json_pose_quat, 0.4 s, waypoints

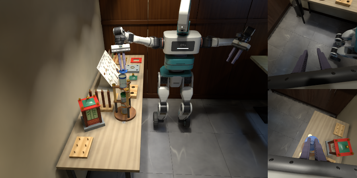R 602 -500 437, 49 12 -87, 24 -97 0, 14. L 361 350 368, 25 -43 -87, -86 -50 0, 36. Base. Camera 1778 -362 1060, -83 -5 -56, -4 100 -3
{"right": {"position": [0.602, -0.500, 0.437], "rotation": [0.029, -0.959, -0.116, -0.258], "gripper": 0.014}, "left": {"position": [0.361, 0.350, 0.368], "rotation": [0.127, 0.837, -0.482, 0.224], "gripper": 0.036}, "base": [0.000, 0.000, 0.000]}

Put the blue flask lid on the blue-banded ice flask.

{"right": {"position": [0.592, -0.509, 0.416], "rotation": [0.029, -0.959, -0.115, -0.258], "gripper": 0.000}, "left": {"position": [0.360, 0.350, 0.368], "rotation": [0.128, 0.835, -0.486, 0.223]}}
